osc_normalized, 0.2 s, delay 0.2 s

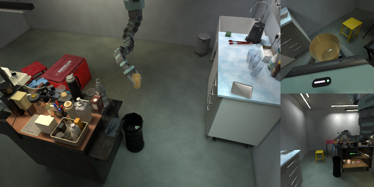R 805 -103 1039, 58 49 -64, 64 -77 0, 79. Base. Camera 2110 -230 2230, -69 8 -72, 16 99 -5

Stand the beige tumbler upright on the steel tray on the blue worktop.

[0.000, 0.000, 0.000, 0.000, 0.000, 0.000, -0.26, 0.267, 0.309, 0.108]
